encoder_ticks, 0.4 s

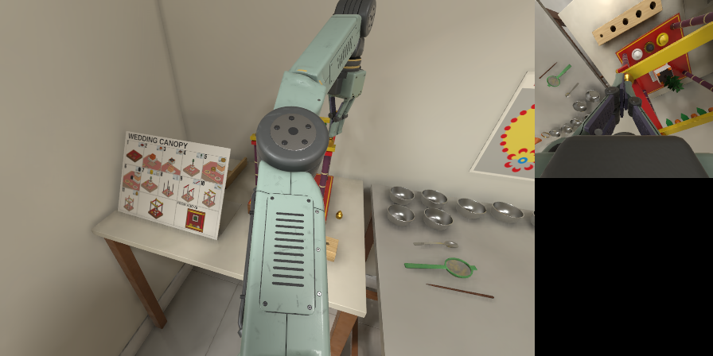R joints -22 119 89 34 75 114 16, 855 31 1117, 1 1 -100, 51 86 1, 0. Torso joints 614. Base. Head 17 34. Camera 240 27 1362, 79 25 -57, 30 -95 0
1800,3398,3056,2430,2898,3346,2224,0,614,0,0,2048,2246,2440

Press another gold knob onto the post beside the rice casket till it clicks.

1790,3387,3055,2451,2895,3334,2215,0,613,0,0,2048,2245,2440
